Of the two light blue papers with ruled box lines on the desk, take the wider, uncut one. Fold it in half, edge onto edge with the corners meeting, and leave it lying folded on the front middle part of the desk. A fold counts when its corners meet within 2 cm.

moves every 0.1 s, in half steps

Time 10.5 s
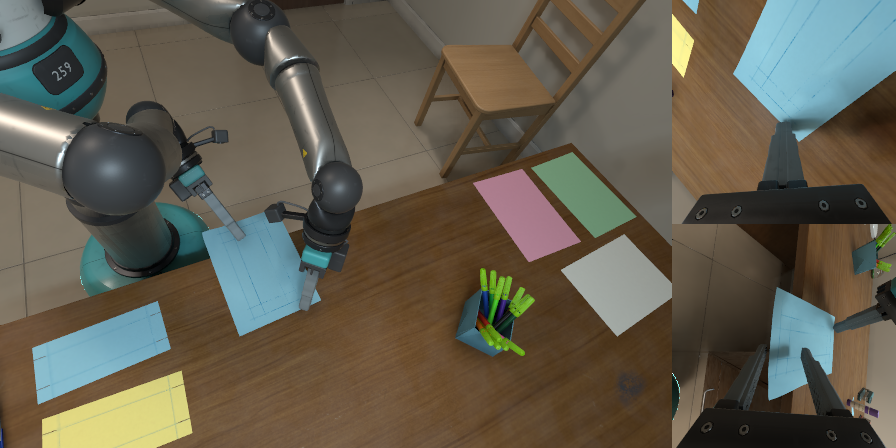C558 R474654332559567455530430435050e454576306 L506654300488592462527540588000e482583381

R500490500500500500460
R499478503500500500460
R498476505500500500460
R497480506
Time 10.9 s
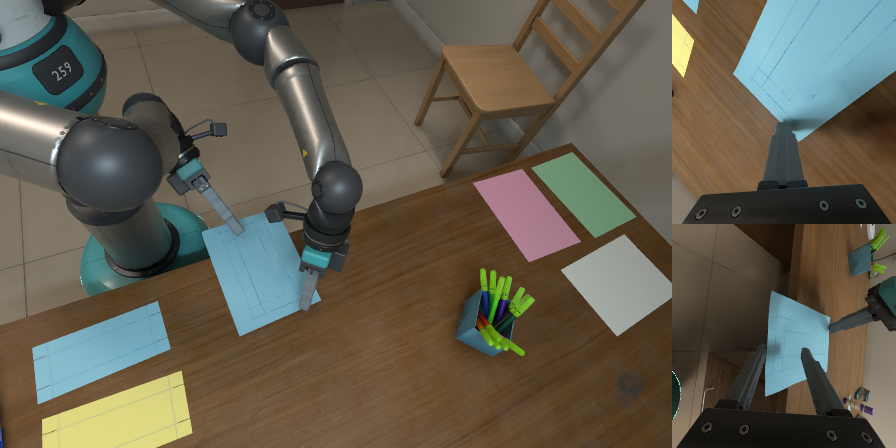C558 R473650333559567455530430435050e454574306 L506654300488592462527540588000e482583381

R497482504
R499482503
R499486503500500500460
R499490503501500502465
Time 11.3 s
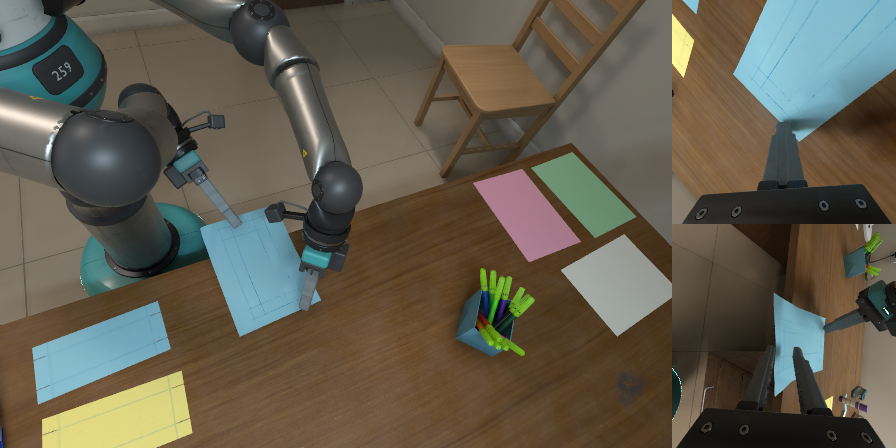C558 R473647334559567455530430435021e454572306 L506654300488592462527540588000e482583381

R500490500506500503500
R503488496513500507500
R506482490522500511500
R507476487531500515500
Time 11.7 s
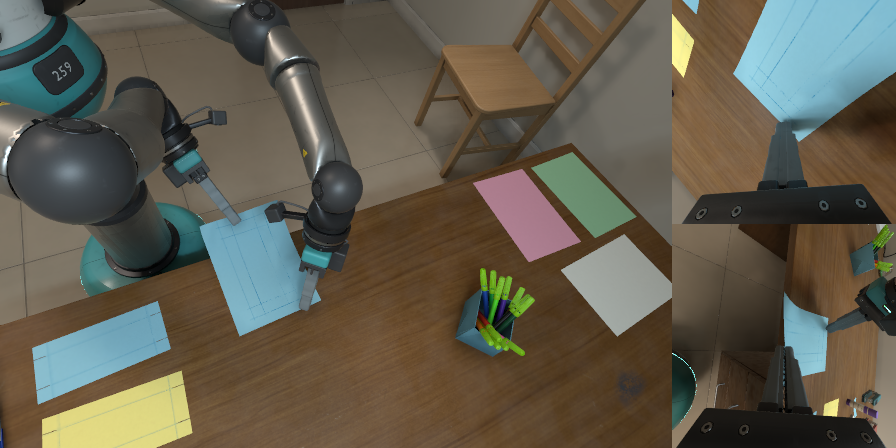C558 R474643333555576464534441427002e452568298 L506654300488592462527540588000e482583381

R507474487534500516500
R508476486534500516500
R509478484534500516500
R508478482534500516500
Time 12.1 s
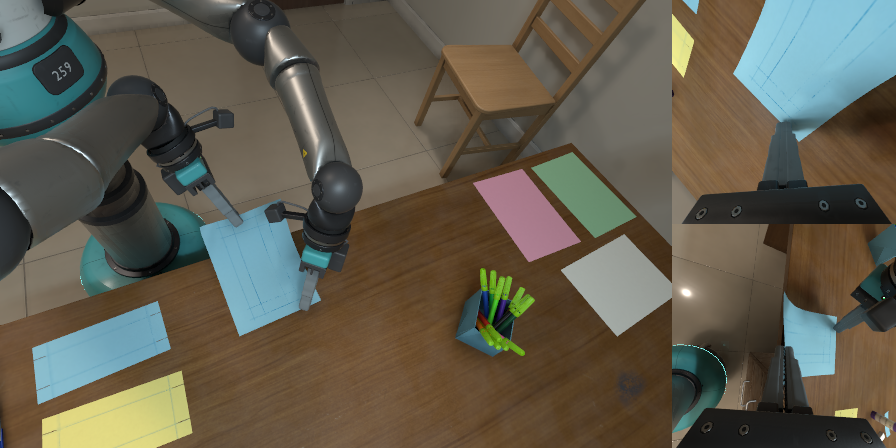C558 R475638329545588485539465415002e440562279 L506654300488592462527540588000e482583381

R510478481532500517500
R512478480532500517500
R513480477535500517500
R513484474535500517500
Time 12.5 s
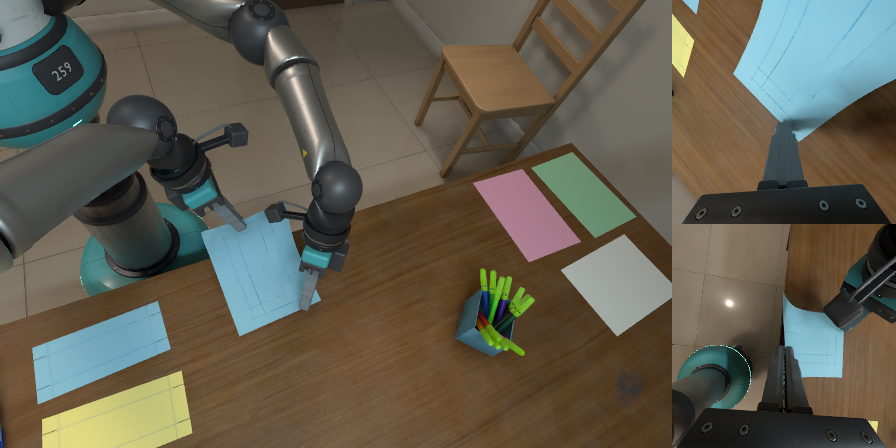C558 R477633325533594508542493409002e425560265 L506654300488592462527540588000e482583381

R516490471534500516500
R517496465534500516500
R521498459534500516500
R522500453534500516500
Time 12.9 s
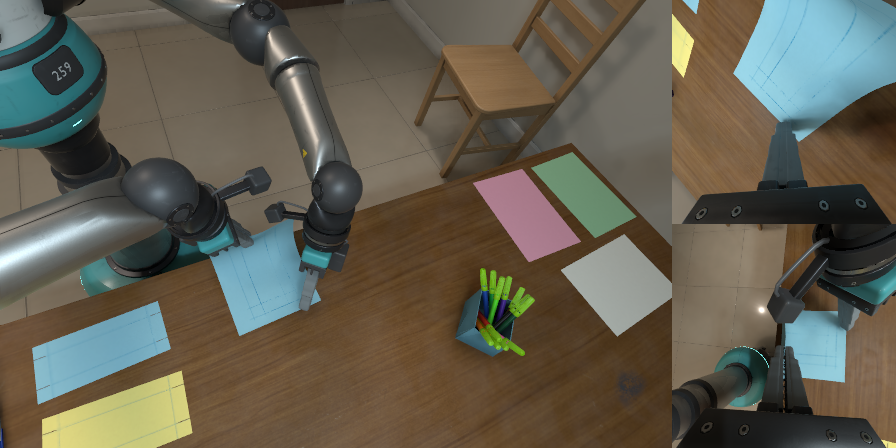C558 R481632317523592532541521411002e415565258 L506654300488592462527540588000e482583381

R522502453532500517500
R522508456532500517500
R519522460534500516500
R519536460534500516500
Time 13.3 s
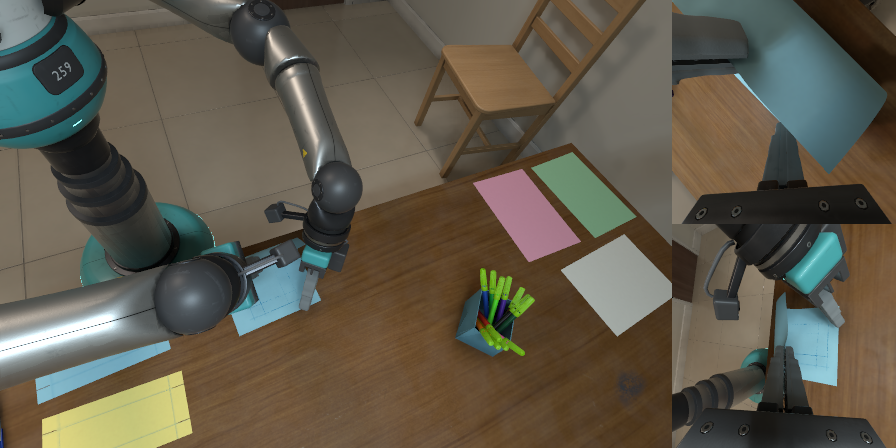C558 R485635307512583555536548420002e413572257 L506654300489592462527540588000e482583381

R521550459531500515500
R521560459530500513500
R516558464525500512500
R512548473516500509500
